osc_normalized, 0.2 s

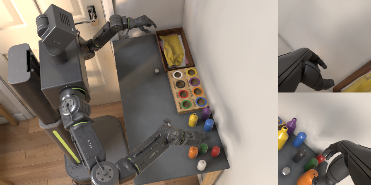R 522 -383 143, 13 0 -99, 99 -6 13, 52, tips 13 7 105, 20 72 105, 5 71 105, -8 34 56, -18 33 50. L 507 266 197, 62 -2 -79, -79 3 -62, 17, tips 12 -19 105, 13 -61 106, 5 -36 62, -8 -34 55, -18 -33 50. Base. Camera 257 -789 1311, 7 52 -85, 97 -23 -6

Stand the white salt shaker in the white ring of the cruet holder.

[0.061, -0.195, -0.079, 0.006, 0.043, -0.005, -0.30, 0.000, 0.000, 0.000, 0.000, 0.000, 0.000, 0.000, 0.000, 0.000, 0.000, 0.000, 0.000, 0.000, 0.000, 0.000, 0.000, 0.000, 0.000, 0.000, 0.000, 0.000, 0.57, 0.000, 0.000, 0.000, 0.000, 0.000, 0.000, 0.000, 0.000, 0.000, 0.000, 0.000, 0.000, 0.000, 0.000, 0.000, 0.000, 0.000, 0.000]
